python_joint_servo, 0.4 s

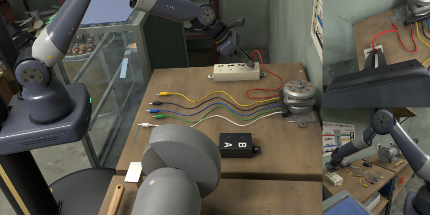R joints -4 55 64 -29 26 42, 759 0 62, 62 -17 -76, -27 -96 -1, 12. Torso joints 429. Camera 449 -1005 647, -1 82 -57, 98 -9 -15
arm.servo_j([-0.068, 0.953, 1.114, -0.511, 0.450, 0.739])
arm.gripper.move(0.012)
torso.move(0.429)

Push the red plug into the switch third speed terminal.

arm.servo_j([-0.066, 0.973, 1.109, -0.500, 0.446, 0.731])
arm.gripper.move(0.000)
